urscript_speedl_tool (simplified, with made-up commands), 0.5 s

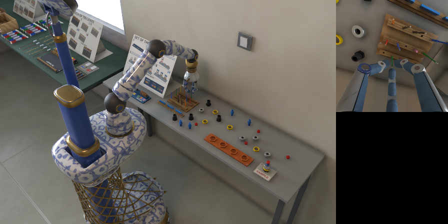R 94 1231 1611, -1 100 -1, -58 0 82, 13, tips 0 -15 147, 12 7 147, -13 8 147. Base. Camera 2099, -3 66 75, 100 4 0

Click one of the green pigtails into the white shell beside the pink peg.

speedl(in_tool([-0.001, 0.001, 0.054, 0.00, 0.00, 0.00]), a=5)
rq_move(232)
set_thumb([0.000, 0.000, 0.000])
set_index([0.000, 0.000, 0.000])
set_middle([0.000, 0.000, 0.000])
set_base([0.000, 0.000, 0.000])
